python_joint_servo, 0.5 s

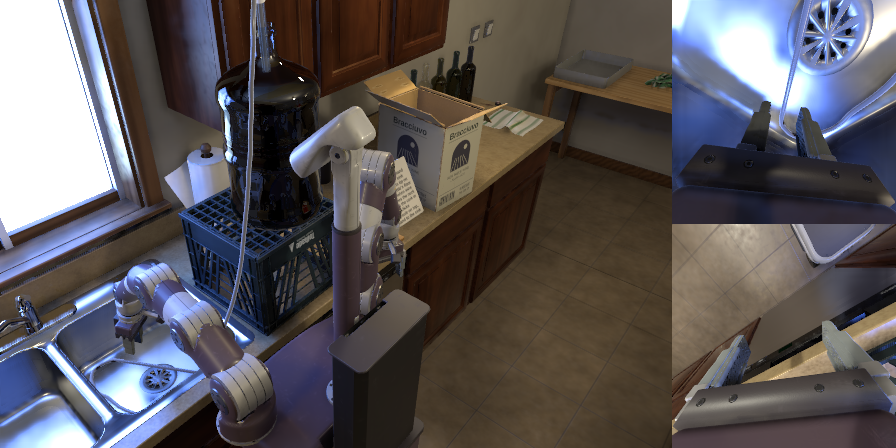R joints 69 0 21 131 0 29 -45, 151 -419 976, 0 1 -100, 41 91 1, 94. L joints -4 68 4 60 -9 40 41, 627 169 825, 15 9 -99, -51 86 0, 35. Torso joints 703. Base. Camera -546 574 2012, 55 -61 -57, -75 -66 -1
right.servo_j([1.202, -0.005, 0.366, 2.279, 0.004, 0.507, -0.778])
right.gripper.move(0.094)
left.servo_j([-0.071, 1.192, 0.062, 1.053, -0.149, 0.694, 0.711])
left.gripper.move(0.035)
torso.move(0.703)
base.move(0.000, 0.000, 0.000)

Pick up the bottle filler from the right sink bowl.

right.servo_j([1.203, -0.004, 0.366, 2.279, 0.004, 0.507, -0.779])
left.servo_j([-0.056, 1.322, 0.074, 0.967, -0.141, 0.637, 0.682])
